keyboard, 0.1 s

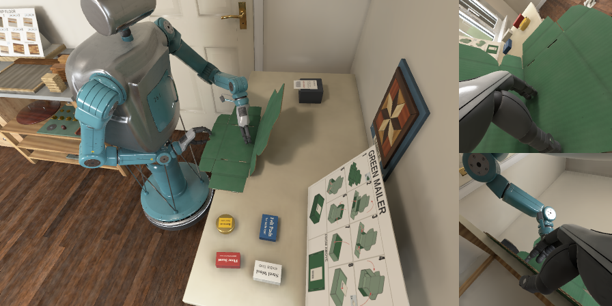R -189 819 844, 78 50 37, 45 -87 22, 37, tips 15 21 124, 21 72 125, 4 73 125. L 0 803 832, 14 99 3, -9 -2 100, 91, tips 15 7 124, 21 -98 127, 5 -101 125. Base. Camera 1561, -7 74 66, 100 10 0

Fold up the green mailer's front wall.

R> s1 L> z2
